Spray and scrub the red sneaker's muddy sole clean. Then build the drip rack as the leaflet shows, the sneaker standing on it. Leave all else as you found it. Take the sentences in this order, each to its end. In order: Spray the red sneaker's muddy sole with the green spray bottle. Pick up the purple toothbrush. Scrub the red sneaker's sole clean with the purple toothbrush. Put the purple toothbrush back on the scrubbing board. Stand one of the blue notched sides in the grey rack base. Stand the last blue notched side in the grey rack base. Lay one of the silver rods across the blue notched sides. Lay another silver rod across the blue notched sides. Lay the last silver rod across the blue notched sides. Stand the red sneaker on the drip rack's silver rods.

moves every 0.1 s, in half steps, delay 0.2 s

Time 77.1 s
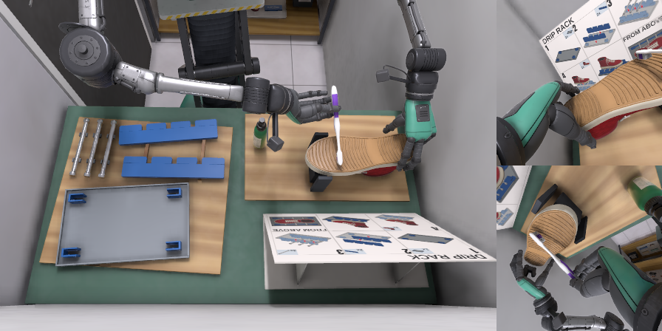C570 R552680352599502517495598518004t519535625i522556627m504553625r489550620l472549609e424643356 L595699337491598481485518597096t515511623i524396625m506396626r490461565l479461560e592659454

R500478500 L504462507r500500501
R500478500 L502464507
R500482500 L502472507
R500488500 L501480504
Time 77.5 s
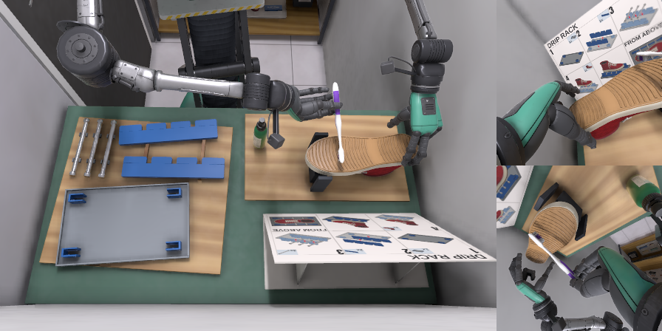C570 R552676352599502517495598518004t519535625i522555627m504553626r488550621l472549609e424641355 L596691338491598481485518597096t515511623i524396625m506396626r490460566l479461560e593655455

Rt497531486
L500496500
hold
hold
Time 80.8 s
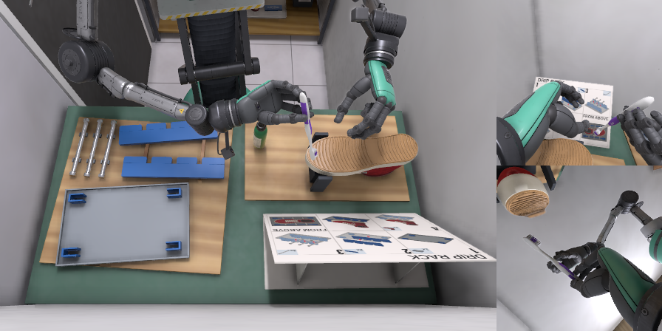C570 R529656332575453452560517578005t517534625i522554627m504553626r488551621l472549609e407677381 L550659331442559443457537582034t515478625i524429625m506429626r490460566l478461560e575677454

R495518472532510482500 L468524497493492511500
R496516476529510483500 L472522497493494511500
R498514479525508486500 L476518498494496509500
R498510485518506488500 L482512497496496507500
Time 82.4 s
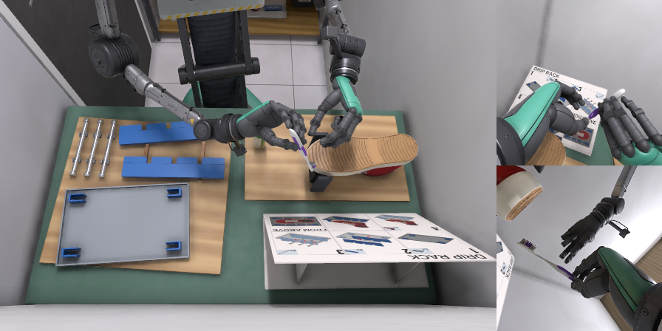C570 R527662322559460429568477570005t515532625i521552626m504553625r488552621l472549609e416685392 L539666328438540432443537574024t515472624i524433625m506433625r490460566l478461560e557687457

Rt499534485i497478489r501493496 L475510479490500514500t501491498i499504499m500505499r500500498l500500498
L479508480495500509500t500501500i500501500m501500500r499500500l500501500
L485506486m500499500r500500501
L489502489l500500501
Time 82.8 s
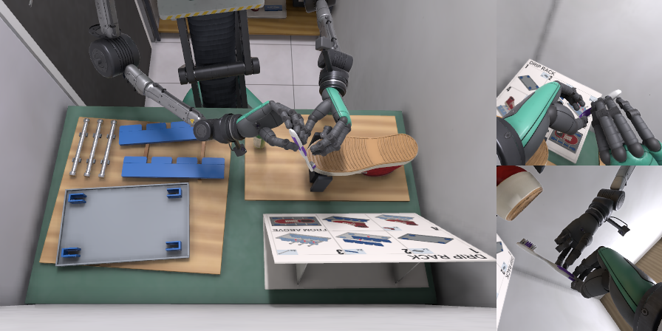C570 R527662322559460429568477570005t515532625i522552626m504553625r488552621l472549609e416685392 L533668323434526429438535570012t516465623i523437625m506438624r490460565l479461558e551690454

hold
hold
hold
Lt500498500i500502500m500502500
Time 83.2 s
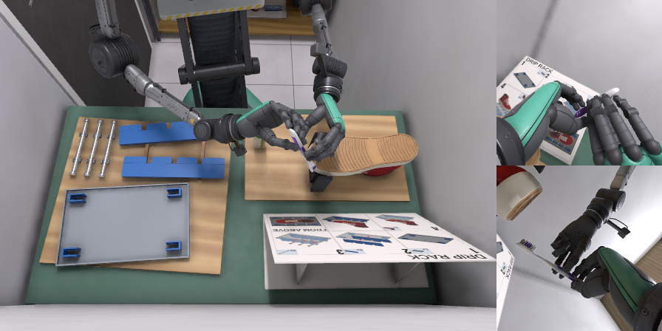C570 R527662322559460429568477570005t515532625i522552626m504553625r488552620l472549609e416685392 L532668321434526429438535570019t515470624i524436625m506435625r490460566l478461559e549690453

Lt500495500i500504500m500504500
hold
Lt500496500i500504500m500504500
Lt500496500i500504500m500504500
Lt500501500i500499500m500504500
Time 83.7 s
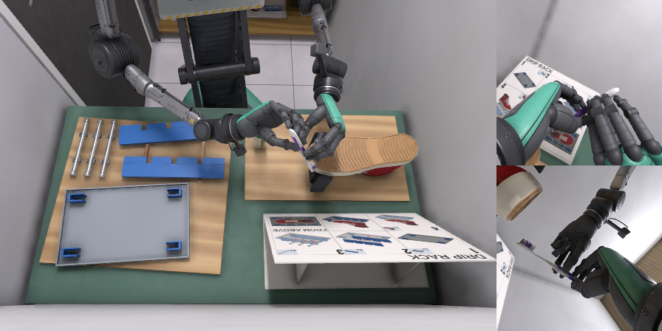C570 R527662322559460429568477570005t515532625i522552626m504553625r488552620l472549609e416685392 L532668321434526429438535570012t515466624i524440625m506439625r490460566l478461559e549690453

Lt500499500i500501500m500500499
Lt501491497i499504498m500503498r500500499l500500499
Lt501482494i498509497m500506497r500500497l501500497
Rt500533486m501496499 Lt502479492i498511496m499509496
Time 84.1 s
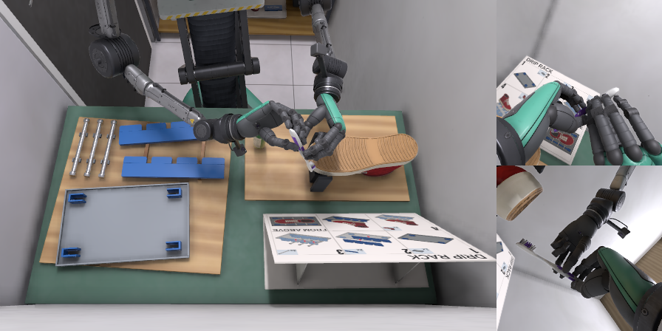C570 R527662322559460429568477570005t515532625i522552626m504553625r488552621l472549609e415685392 L532668321434526429438535570010t515466624i524440625m506440625r490460566l478461559e549690453

Lr500500497
Lm499509496r500500497l501500498
Ll500500498
Lr500500497l500500498
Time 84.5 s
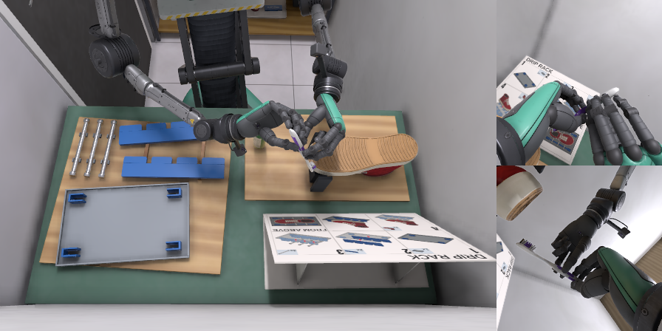C570 R527662322559460429568477570005t515532625i522552626m504553626r488552620l472549609e416685392 L532668321434526429438535570007t515464624i524441625m506441624r490460562l479461556e549690453

Lr500500497l500500498
Rt499526490i497483492m500497498r501495498
Rt499509498i499494498m500499500r500498499 Lr500499497l500499498
Rt500499500i500501500m500501500r500501500
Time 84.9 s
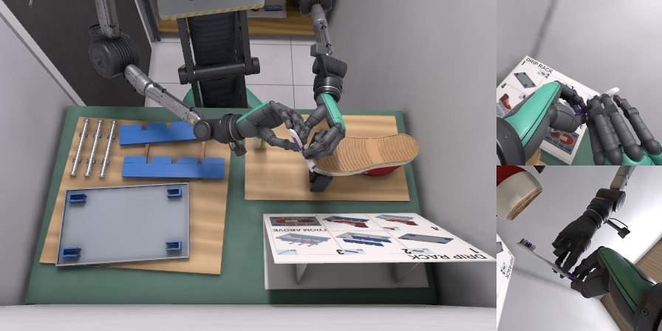C570 R527662322559460430568477570005t515532625i523552626m504553626r488552620l472549609e416685392 L532668321434526429438535570007t515464624i524441625m506441624r491460559l479461554e549690453

Rm500502500l500502500
Rt499499500i500502500m500502500r500502500l500503500 Lr499499499l500499499
Rt499499500i500502500m500503500r500503500l500504500
Rt499496499i500507500m500507500r500506500l500506500
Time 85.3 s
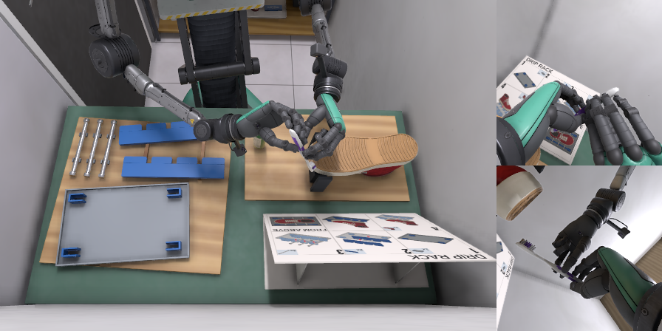C570 R527662322559460429568477570010t516529626i523554626m504555626r488553621l472550609e416685392 L532668321434526429438535570007t515464624i524441625m506441624r490459557l479460552e549690453

Rt500493499i499516500m500511500r500512501l500516500 Lr500499499l500499499
Rt500491499i499515500m500512499l500518500
Rt500496499i499510499m500510499r500510501
Rr500507500l501508500
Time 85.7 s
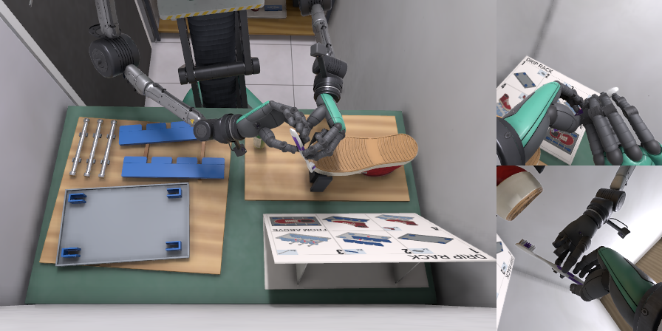C570 R527662322559460429568477570027t515523625i522567626m504565626r488564621l472565609e416685392 L532668321434526429438535570007t515464624i524441625m506441624r490458556l478458551e549690453

Rt500502500
Rt500501500
Rl500501500
hold
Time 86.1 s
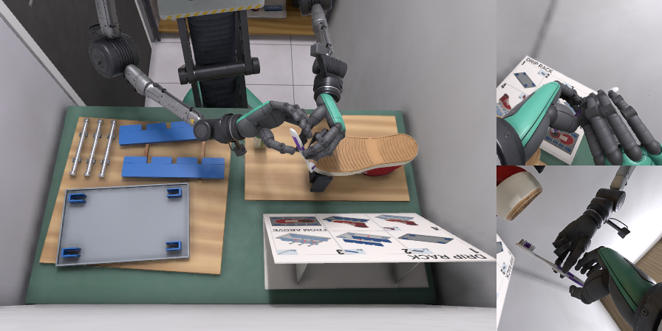C570 R527662322559460429568477570032t515523624i522570625m504571625r487571621l473573609e416685392 L532668321434526429438535570007t515464624i524441625m506441624r490458556l478458551e549690453

hold
R494502507
R488508515
R475514524 L501500502
R465518530504500499500 L507500506501500496500
R453518529510502494500 L517498515506502491500
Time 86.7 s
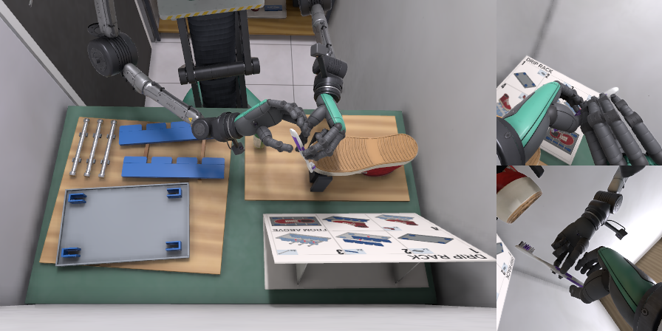C570 R524664325559460429568477570032t515523624i522570625m504571625r487571621l473573609e413686394 L532668321434526429438535570007t515464624i524441625m506441624r490458556l478458551e550690453

R445518520515504492500 L529498522511504484500
R438516506522506489500 L541498532516504478500
R433510494528508489500 L552498539520504472500
R431508486530510488500 L557498542523506469500
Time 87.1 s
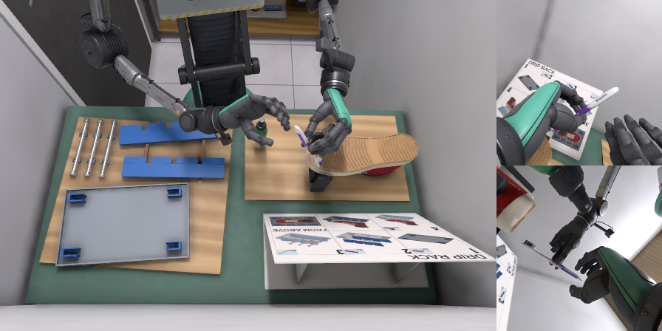C570 R511668328554467423569464563032t515523624i522570625m504571625r487571621l473573609e405688404 L539669327437541434444536575007t515464624i524441625m506441624r490458556l478458551e557687456

R430506483531508486500 L556498544523506467500
R432506484533508486500 L556498544523506469500
R432506484533510486500 L556498544523506469500
R432508484531510486500 L552504545523506467500
